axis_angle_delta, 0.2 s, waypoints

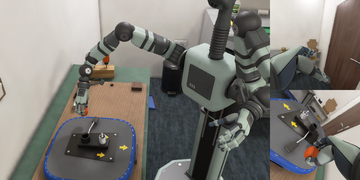R 545 -357 151, 2 -1 -100, 72 69 1, 37, tips 13 13 104, 18 61 105, 3 64 105, -11 59 102. L 434 309 469, 75 -47 -47, -61 -76 -23, 81, tips 13 10 103, 18 -89 104, 3 -89 105, -11 -90 102. Base. Camera 944 594 992, -49 -65 -58, -81 59 2

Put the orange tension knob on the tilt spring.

right position: 0.1 2.6 1.2; rotation: 0.01 0.03 1.00 9.5; gripper: 2.2; thumb: -0.1 2.2 -0.5; index: -0.1 -1.1 -0.2; middle: 0.0 -0.8 -0.2; ring: 0.1 -0.4 -0.1
left position: 0.0 0.0 0.0; rotation: -0.67 -0.73 -0.11 0.1
base: 0.0 0.0 0.0
